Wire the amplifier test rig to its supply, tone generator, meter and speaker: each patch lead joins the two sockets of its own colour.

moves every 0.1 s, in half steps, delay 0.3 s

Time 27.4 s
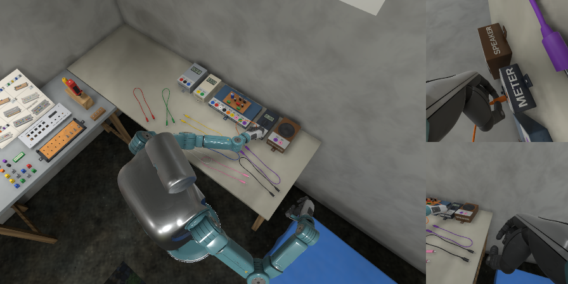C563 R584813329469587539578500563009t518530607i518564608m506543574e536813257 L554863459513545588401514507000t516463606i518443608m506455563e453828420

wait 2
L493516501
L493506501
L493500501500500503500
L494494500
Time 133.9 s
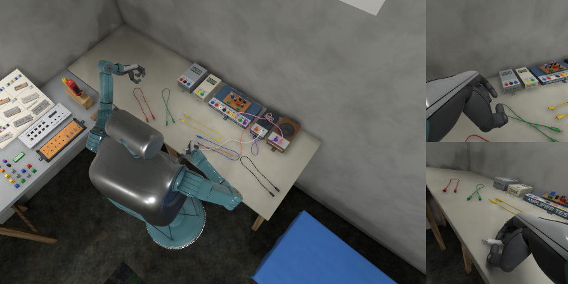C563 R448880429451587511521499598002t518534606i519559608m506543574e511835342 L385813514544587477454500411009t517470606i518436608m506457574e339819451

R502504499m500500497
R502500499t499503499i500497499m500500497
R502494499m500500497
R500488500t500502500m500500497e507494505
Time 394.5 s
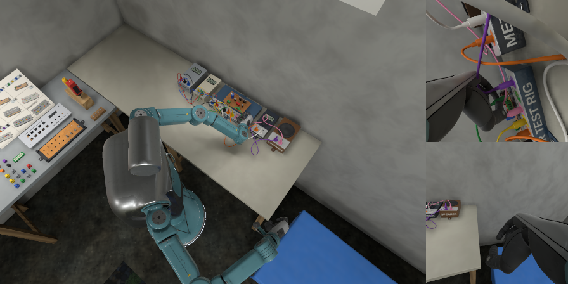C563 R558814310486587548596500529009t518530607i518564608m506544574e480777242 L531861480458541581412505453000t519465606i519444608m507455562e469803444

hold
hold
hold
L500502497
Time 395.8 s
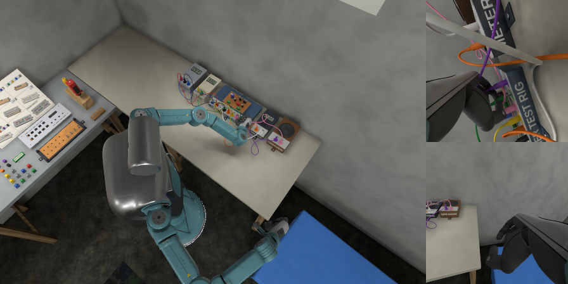C563 R558814310486587548596500529009t518530607i518564608m506544574e480777242 L530863478459540582412505453000t518465606i518444608m507455562e468805443

Lt502487493i503512493
Lt502486492i503514491
L498504501t503481489i504518488
L497506503t504474481i506524480m500500501
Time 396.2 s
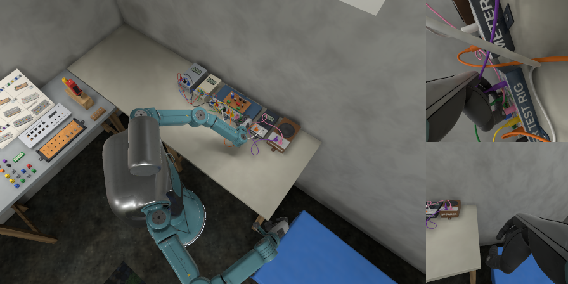C563 R558814310486587548596500529009t518530607i518564608m506544574e480777242 L530863478459540582412505453000t517464606i518444608m507455562e469805442

L497508503t504473480i506525479
L497512503
L497518500
L496520501t505473479i507526478m500500499
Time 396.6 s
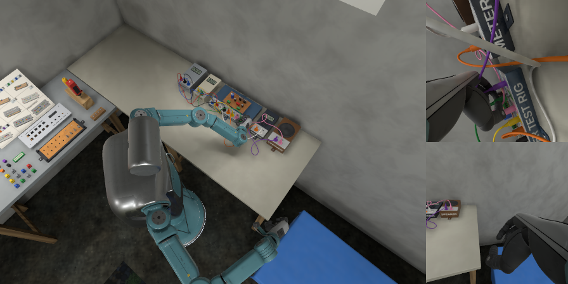C563 R558814310486587548596500529009t518530607i518564608m506544574e480777242 L530863478459540582412505453000t517464606i518443608m507455563e468805442

L495522497
L495526497
L496530498
hold
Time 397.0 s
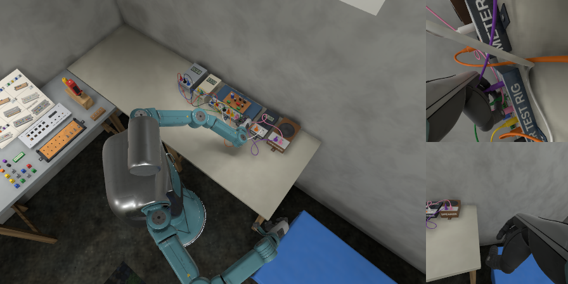C563 R557814310486587548596500529009t518530607i518564608m506544574e480777242 L529865478459540582412506453000t517463606i518443608m507455563e468806441

hold
L496520498
hold
hold
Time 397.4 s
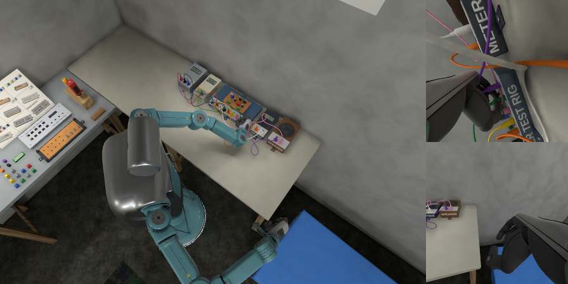C563 R557814310486587548596500529009t518530607i518564608m506544574e480777242 L529866478459540582412506453000t516463606i518443609m507455562e468807439

L496514498
L496506498
L496500498
L496496498
L496498498
L496500498
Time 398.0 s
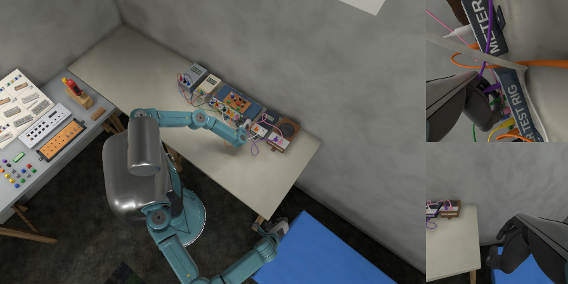C563 R558814311486587548596500529009t518530607i518564608m506544574e480777242 L529866478459540582412505453000t516463606i518443609m507455562e468807441

hold
hold
Lt504476482i506525480m500500501
Lt502487493i503514490m500501505
Lt501501500i500499498m500501506
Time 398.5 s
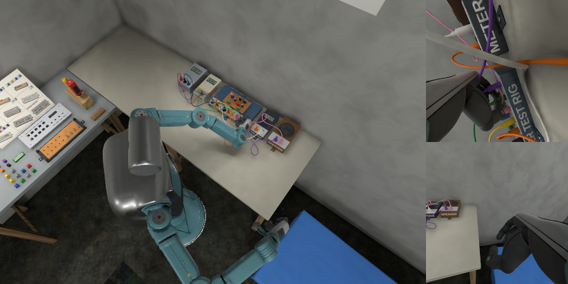C563 R558814311486587548596500529009t518530607i518564608m506544574e480777242 L529866478459540582412505453000t517463606i518443609m507455563e468807442

Lt500508500i499493499m500502508
L497502500t500509501i499493499m500501507
Lt500509501i499494500m500500505
Lt500503500i499498500
Lt500499500i500501500
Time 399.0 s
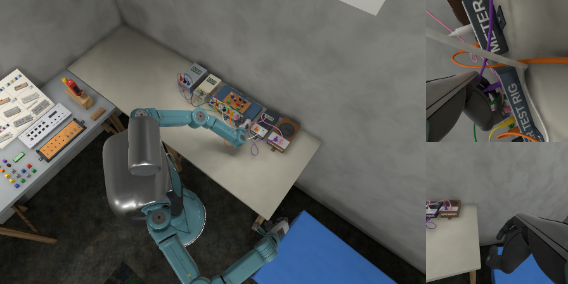C563 R558814310486587548596500529009t518530607i518564608m506544574e480777242 L529866477459540582412505453004t517467606i518438608m507457570e468807442

L500492500
L500476500t500499500
L502464496
L506460489e509470513
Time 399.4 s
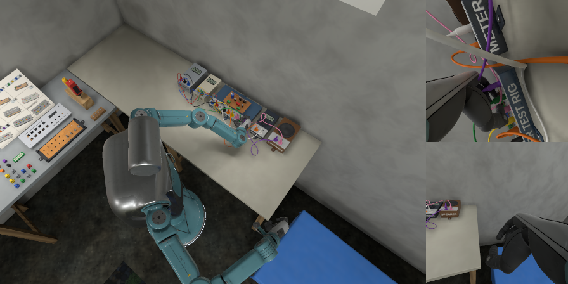C563 R558814310486587548596500529009t518530607i518564608m506544574e480777242 L529866477459540582412505453010t517471606i518435608m507457574e468807442

L510466481
L515476474
L516488467
L518494466
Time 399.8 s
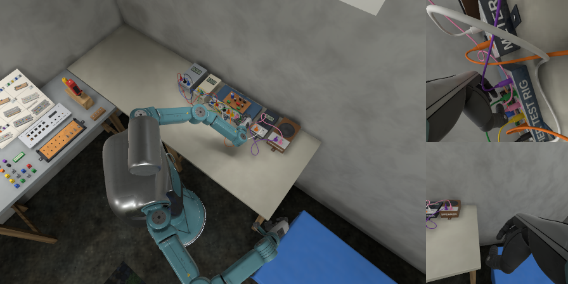C563 R558814311486587548596500529009t518530607i518564608m506544574e480777242 L530859476459540582412505453009t517470606i518436608m507457574e469802445

L512496474
L507498486
hold
hold
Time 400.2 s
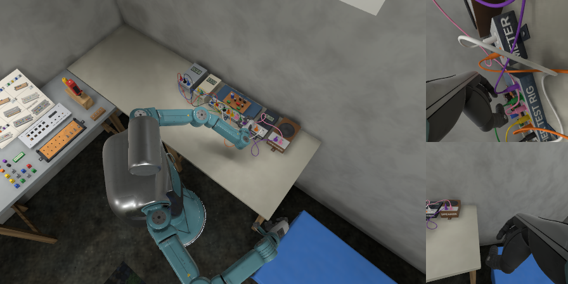C563 R558814311486587548596500529009t518530607i518564608m506544574e480777242 L533856470458540582412505453009t517470606i518436608m507457574e471801440

L497476503488502495500
L491448505474504491500
L484432512461504486500
L473432515452504481500e451432620
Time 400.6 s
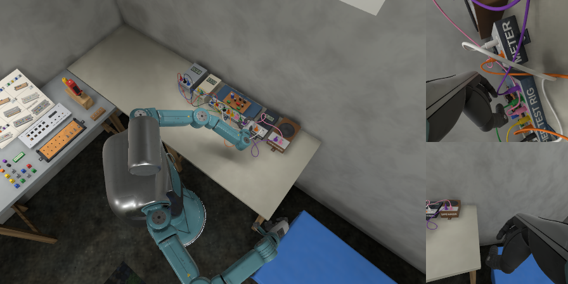C563 R558814310486587548596500529009t518530607i518564608m506544574e480777242 L533856468459541582412504453009t517470606i518436608m507457574e471801439

L470432518446506481500
L468438518445506479500
L468444518445506479500
L469446519445506479500
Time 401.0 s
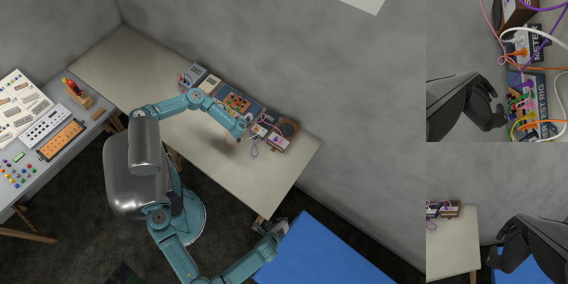C563 R558814310486587548596500529009t518530607i518564608m506544574e480777242 L530843470468567567410501456009t517470606i518436608m507457574e465789460

L470448521443508481500
L470452521443508481500
L470452521445506479500
L470452521445506479500e409484539
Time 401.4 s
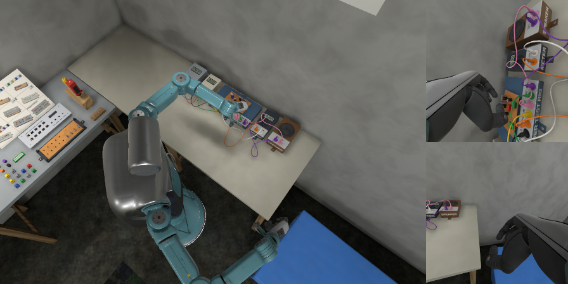C563 R558814310486587548596500529009t518530607i518564608m506544574e480777242 L524833473483592536408498461009t517470606i518436608m507457574e448782480

L469452519445508479500
L467452520445506479500
L466450522447506482500
L466454522451506484500
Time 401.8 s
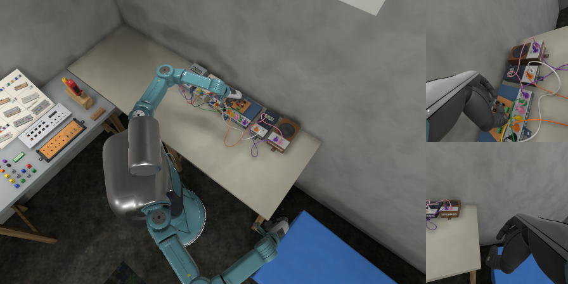C563 R558814310486587548596500529009t518530607i518564608m506544574e480777242 L518823475498600497405497467009t517470606i518436608m507457574e429779491

L470476518460506485500
L475502514468504488500
L485510508481502493500
hold
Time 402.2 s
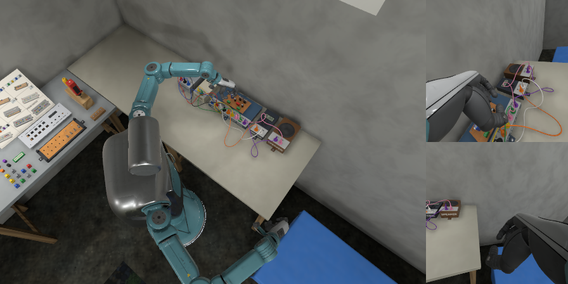C563 R558814310486587548596500529009t518530607i518564608m506544574e480777242 L511813478511591459404499473009t517470606i518436608m507457574e410778495

hold
hold
hold
hold
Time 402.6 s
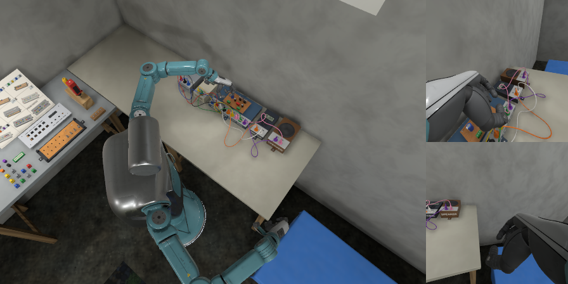C563 R558814310486587548596500529009t518530607i518564608m506544574e480777242 L509814479513586452403500474009t517470606i518436608m507457574e407778495

B497498500
B489492500
B477483501
B465474501
B457468501
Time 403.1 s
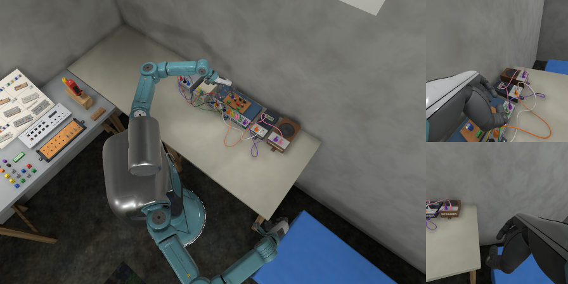C563 R557814309485587547596500529009t518530607i518564608m506544574e479777240 L508814478513586451403500474009t517470606i518436608m507457574e406778493

B454466501
B454466501
B458469501
B465474501
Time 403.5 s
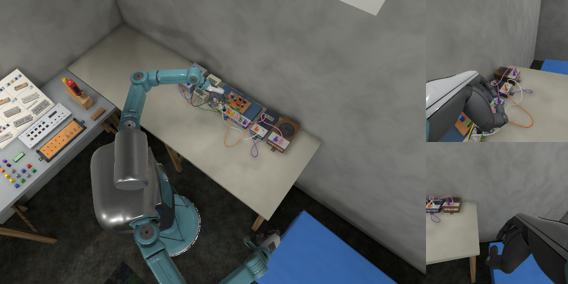C563 R545814294485587548596500529009t518530607i518564608m506544574e470777228 L496814463513586452403500474009t517470606i518436608m507457574e396778481

B475482501
B488491500
hold
L505504506
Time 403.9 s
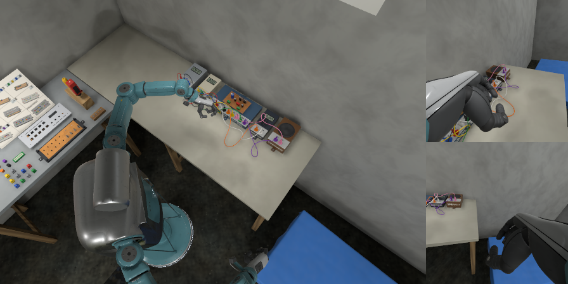C563 R532814277486587548596500530009t518530607i518564608m506544574e456777210 L483813446514587452404500473009t517470606i518436608m507457574e382778463

hold
hold
hold
hold
